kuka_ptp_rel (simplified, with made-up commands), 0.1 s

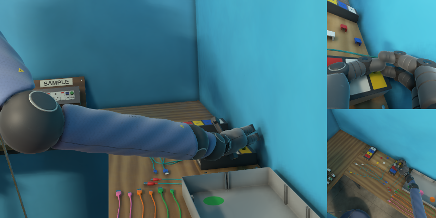R joints 30 48 -54 84 -8 16 109, 901 -231 83, 66 71 -23, 71 -51 48, 0, tips 0 -4 158, 15 3 160, -15 9 162. Torso joints 861. Base. Camera 340 -1481 537, 23 94 -24, 97 -25 -6

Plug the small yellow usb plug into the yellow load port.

PTP_REL {A1 -0.05, A2 0.07, A3 0.03, A4 0.14, A5 0.02, A6 -0.06, A7 0.01}
